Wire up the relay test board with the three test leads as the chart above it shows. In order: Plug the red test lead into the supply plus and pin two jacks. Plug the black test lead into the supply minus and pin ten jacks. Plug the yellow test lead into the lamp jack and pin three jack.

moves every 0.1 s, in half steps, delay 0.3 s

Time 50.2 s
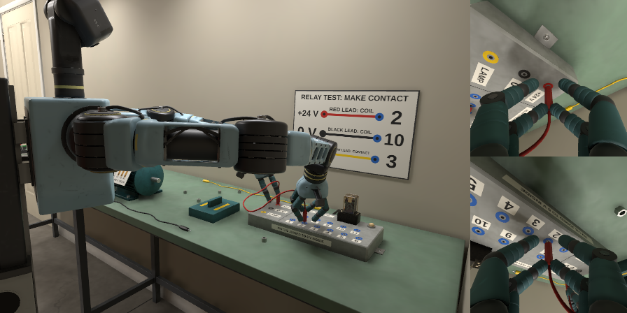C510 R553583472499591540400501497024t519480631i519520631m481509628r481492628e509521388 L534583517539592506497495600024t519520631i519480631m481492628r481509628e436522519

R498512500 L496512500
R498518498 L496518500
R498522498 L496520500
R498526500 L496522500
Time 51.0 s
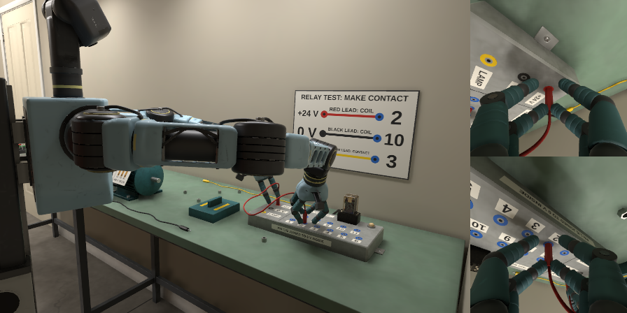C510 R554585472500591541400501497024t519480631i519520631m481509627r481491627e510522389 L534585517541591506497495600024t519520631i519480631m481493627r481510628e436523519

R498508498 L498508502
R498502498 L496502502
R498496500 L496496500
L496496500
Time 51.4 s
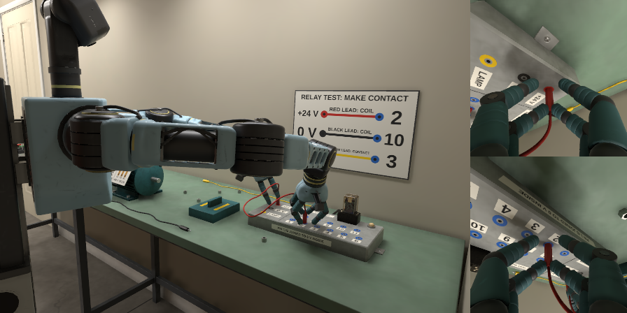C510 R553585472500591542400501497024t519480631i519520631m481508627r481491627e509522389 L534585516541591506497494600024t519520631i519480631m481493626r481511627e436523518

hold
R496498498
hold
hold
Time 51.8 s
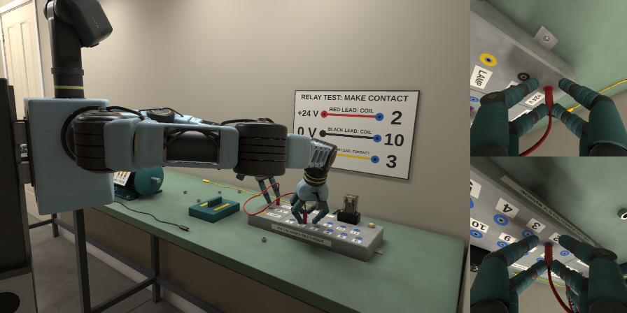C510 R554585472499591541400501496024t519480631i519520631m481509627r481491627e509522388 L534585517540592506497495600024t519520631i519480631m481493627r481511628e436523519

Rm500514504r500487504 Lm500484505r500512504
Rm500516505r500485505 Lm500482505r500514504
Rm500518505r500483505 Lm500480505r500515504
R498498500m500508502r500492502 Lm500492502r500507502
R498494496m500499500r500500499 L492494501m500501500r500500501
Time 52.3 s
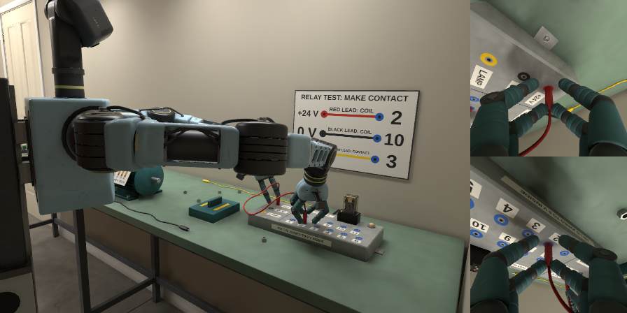C510 R554585472499591540400501496024t519480631i519520631m481512628r481488629e509522388 L534585517540592506497495600024t519520631i519480631m481489628r481513629e436522519

R495486492r500503499 L486488499r500497499
R495476484r500503499 L476476498502500500500r500497499
R492464478502498496500 L468466498504504500500
R490452475501496492500 L460452499508510499500
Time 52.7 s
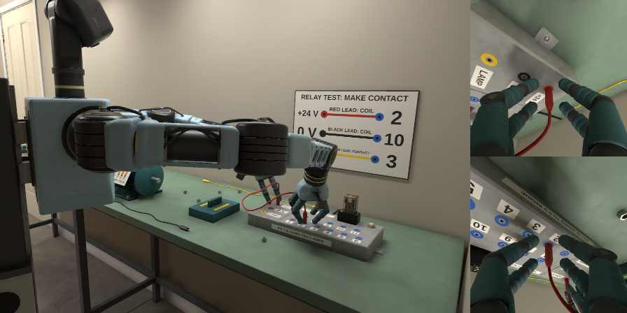C510 R554584472499592540400501496024t519480631i519520631m481523632r481477631e509522388 L534585517539592506497495600024t519520631i519480631m481477632r481523632e436522519

R486440473503494486500 L456440499512516499500m500501500
R478432479503492480500 L450430502520522499500
R471426488504490474500 L446424504524526498500e463436537
R460422499504488470500 L442422506528528498500
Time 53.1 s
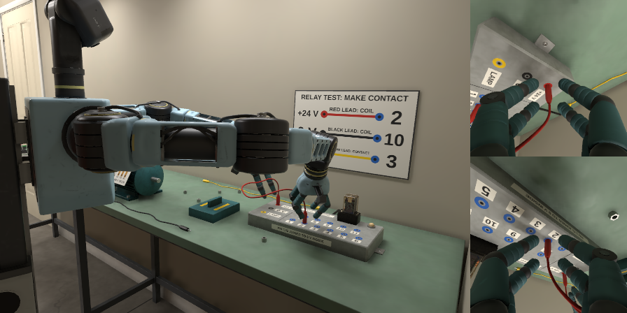C510 R553578468502591541400504495024t519480631i519520631m481521632r481479631e509519383 L529578516540591508500491600024t519520631i519480631m481479631r481521631e432517525

R450420506504488470500 L436420509530528498500
R441420512502490468500e488466473 L433418511534528498500
R437420519502490466500 L431418513534526498500
R437426521500492468500 L435424513532524500500
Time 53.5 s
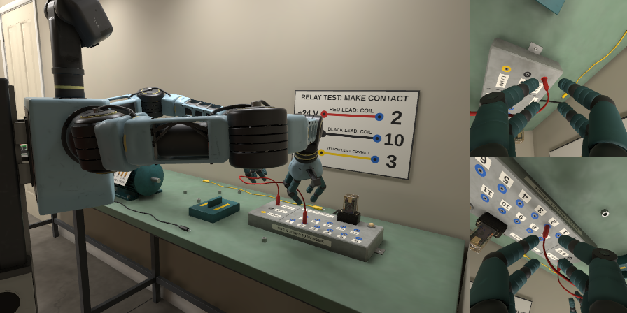C510 R548565466514589544403520489024t519480631i519520631m481521631r481479631e507515374 L520565517543589515515476596024t519520631i519480631m481480631r481520631e425506533

R445436518498492472500 L443434510528520500500
R459452513498494478500 L456450507522514502500
R471468510499496486500 L472466504516510503500
R484482505 L484482503
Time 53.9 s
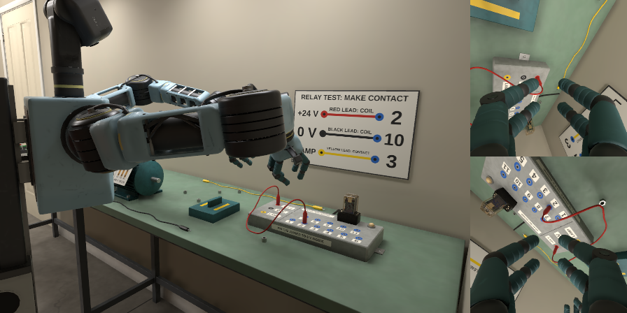C510 R538551469529584545409539484024t519480631i519520631m481521631r481479631e505509370 L508552519548584525529458586024t519520631i519480631m481480631r481520631e415495539

R492492501500500498500
L496496500
hold
R498500500
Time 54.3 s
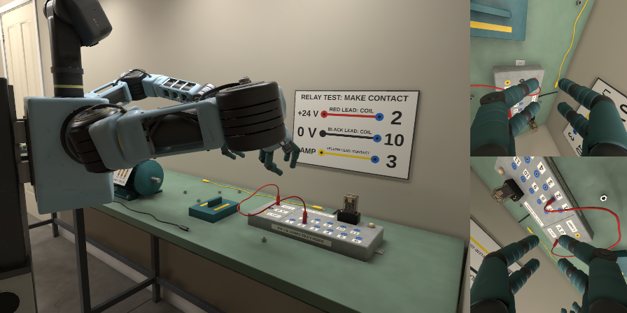C510 R534546471535582545413547482024t519480631i519520631m481521631r481479631e504507370 L504546520549582530534451580024t519520631i519480631m481480631r481520631e410491540

hold
hold
L498500500
R498500500
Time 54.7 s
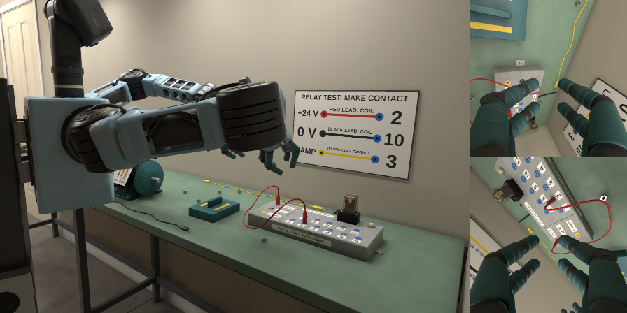C510 R534546470535582545413547482024t519480631i519520631m481521631r481479631e504506370 L504546520549582530534451580024t519520631i519480631m481480631r481520631e410490540

L498500500
hold
hold
hold
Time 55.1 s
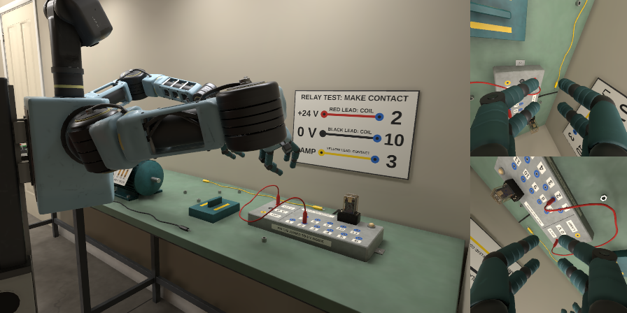C510 R534546471535582545413547482024t519480631i519520631m481521631r481479631e504507370 L504546520548582530534451580024t519520631i519480631m481480631r481520631e410491540

B498503502
B491512510
B481525520
B472536528
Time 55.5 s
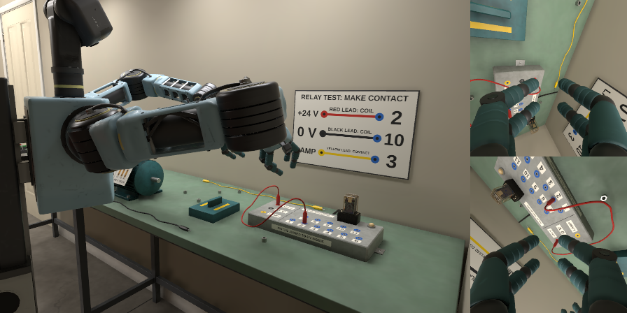C510 R534546471535582545413547482024t519480631i519520631m481521631r481479631e504507370 L504546520548582530534451580024t519520631i519480631m481480631r481520631e410491540

B466543533
L490496503500500498500 B465545535
R500500498 B468542532
R508504495500500500500 B475533526
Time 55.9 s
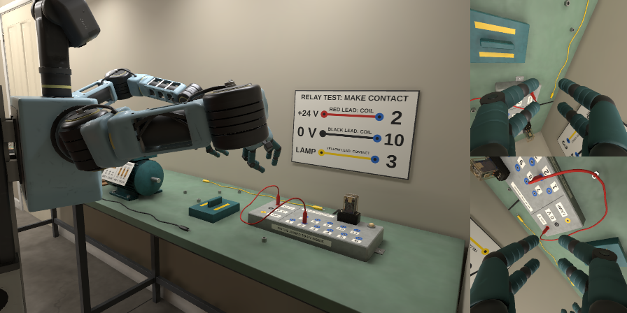C510 R518546483532582548415547477024t519480631i519520631m481521631r481479631e497506379 L485546531546582533529451582024t519520631i519480631m481480631r481520631e393490544

B483521517
hold
hold
hold
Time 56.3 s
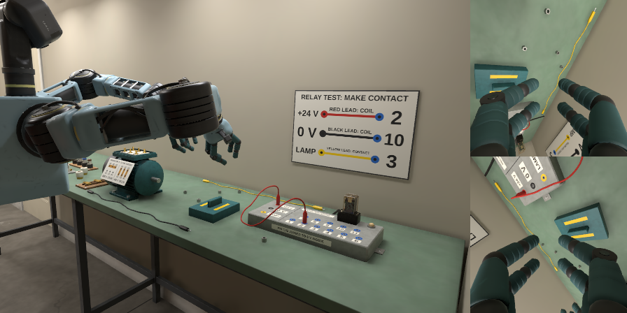C510 R492546501528582550417547470024t519480631i519520631m481521631r481479631e480507395 L455545545544582537521451584024t519520631i519480631m481480631r481520631e363491550

L500500498
hold
hold
hold
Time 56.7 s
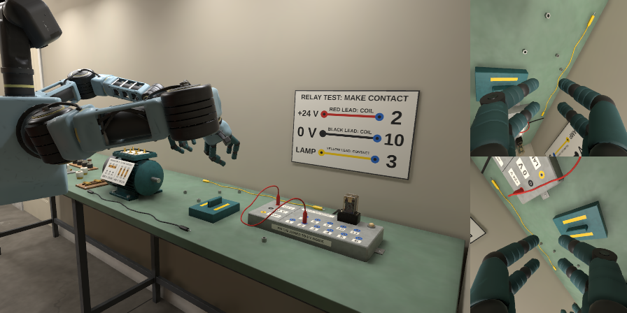C510 R493547500528582550417547469024t519480631i519520631m481521631r481479631e478507397 L456546545543582537521451584024t519520631i519480631m481480631r481520631e359491550

hold
R500500498 L500500498
R492502499498500496500 L494498498502502502500
R482506497495498492500 L486498499504504504500
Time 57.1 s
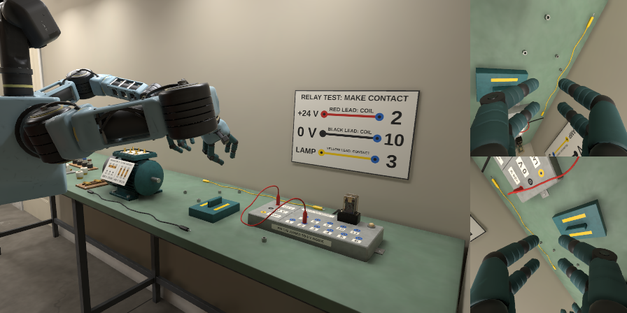C510 R491546501528582550417547469024t519480631i519520631m481521631r481479631e478507397 L454546545544582537521450584024t519520631i519480631m481480631r481520631e359491550

R470514494489496485500 L474498500508508505500
R457522491484494477500 L466498498511510509500
R447530490478494472500 L458496497515514513500
R439534488474494470500 L454496497515514517500
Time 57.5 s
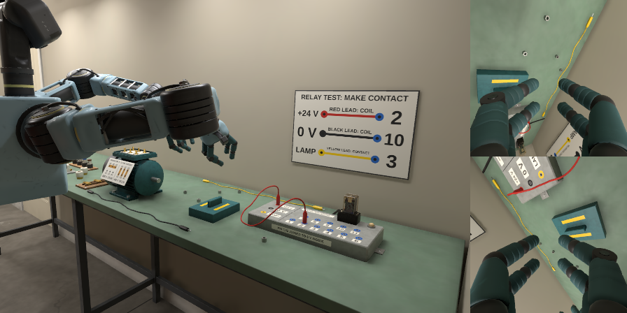C510 R490547500530582549419549468024t519480631i519520631m481521631r481479631e478506397 L454546545543582538523449583024t519520631i519480631m481480631r481520631e359490550

R435536487468492470500 L450496498517516519500
R433538487464492472500 L450498496517516519500
R433538489462492475500 L448496496517518519500
R433538489460492479500e488476589 L450496496516518521500
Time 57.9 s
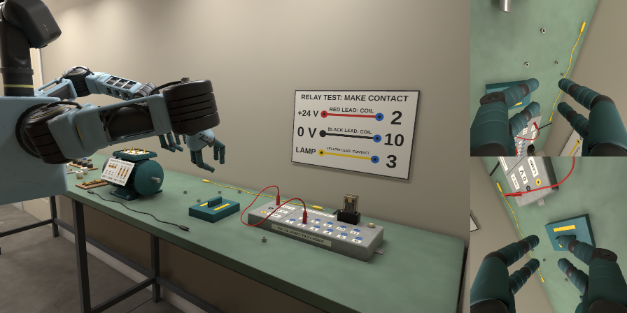C510 R482552498542582539429556458024t519480631i519520631m481521631r481479631e478505402 L447545544540582542534445576024t519520631i519480631m481480631r481520631e355488551

R433538491459492483500 L450496496514516521500
R433538491457492487500 L450498496514516521500
R433538491457492489500 L452496495514516521500
R435540491455492493500 L452496495514518523500
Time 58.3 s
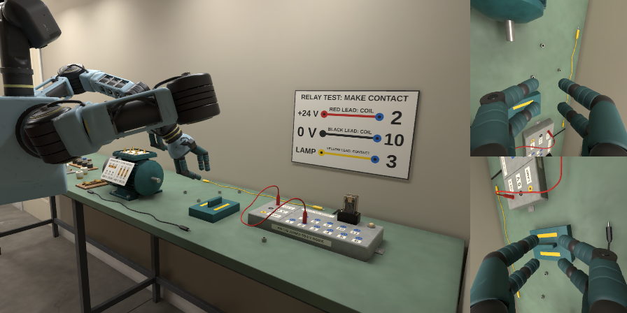C510 R469560496553582521441554440024t519480631i519520631m481521631r481479631e477500419 L437545544534582546550443565024t519520631i519480631m481480631r481520631e350486551

R435540491456492497500 L451496493514518523500
R439540490456492501500 L449496494514518523500
R443540492460492505500 L447498494512518525500e482486495
R453536493466494506500e468508558 L445498494512518527500
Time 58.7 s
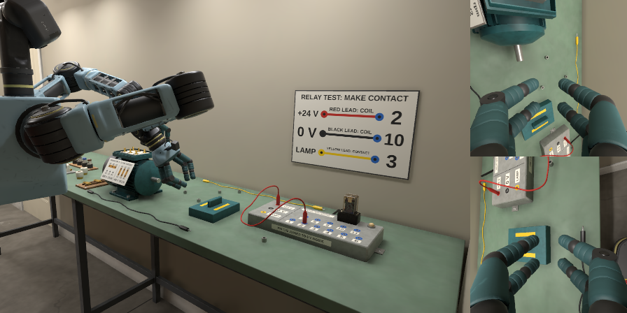C510 R459566494557582504446541426024t519480631i519520631m481521631r481479631e473500432 L429544543529582549562444555024t519520631i519480631m481480631r481520631e347484551

R466534494474496506500e469500546 L441496492512520529500
R476530496480496505500e476500534 L439496490512522531500
R484528497484496505500e486508523 L435496491510524533500
R490526499488498505500e489512519 L435496491511524535500
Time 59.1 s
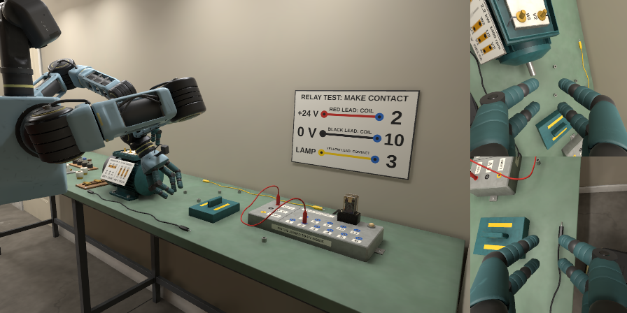C510 R450573493556582487449521416024t519480631i519520631m481521631r481479631e467502445 L420544543523582553576451543024t519520631i519480631m481480631r481520631e343482551

R492526499490498505500 L433498491509524537500
R492526499490498505500 L433498491509524537500
R494526496490498505500 L433500491507524538500
R494524498490498505500 L433500491505524538500
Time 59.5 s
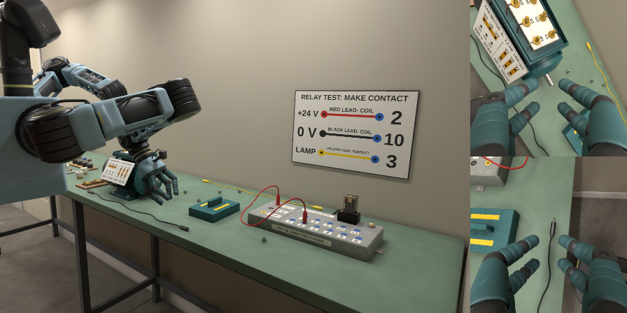C510 R447579492554582480450511414024t519480631i519520631m481521631r481479631e464503450 L408543542514582556589465528024t519520631i519480631m481480631r481520631e338481550

R494522498490498505500 L439500490503524536500
R492520499492498505500 L445500492502520532500
R494516498494498504500 L459498493502514524500
R496510496 L473500494499510516500
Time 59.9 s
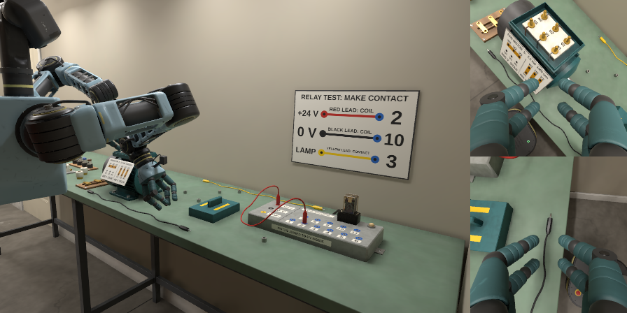C510 R446584492551582474451503413024t519480631i519520631m481521631r481479631e462507453 L395544540504582557599488511024t519520631i519480631m481480631r481520631e332480551

L486498495
R500502496500500500500
R500500498
hold
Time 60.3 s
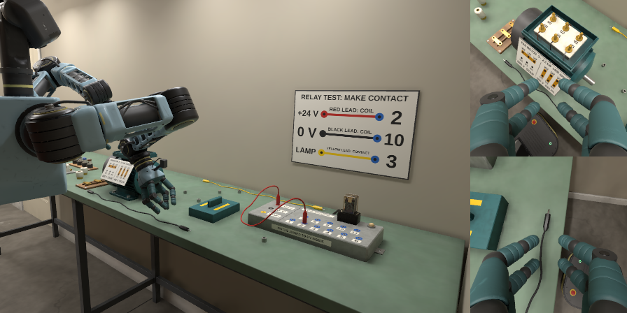C510 R445586492550582473452500412024t519480631i519520631m481521631r481479631e462508454 L390544540499582557600499504024t519520631i519480631m481480631r481520631e330481551

hold
hold
hold
R502498496 L502500496
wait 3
